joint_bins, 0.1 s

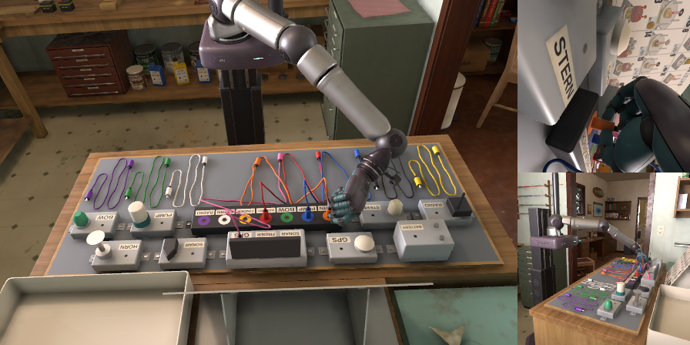R joints -34 93 21 29 92 -82 -131, 667 249 955, -4 -84 -54, 100 -2 -4, 1, tips 13 37 106, 18 60 109, 6 45 63, -10 43 56, -22 42 51. Torso joints 864. Base. Camera 1314 122 1708, -73 -4 -68, 0 100 -6

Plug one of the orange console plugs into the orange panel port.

128 127 128 129 128 127 128 0 125 119 134 126 137 135 128 128 128 128 128 128 128 128 128 128 128 128 128
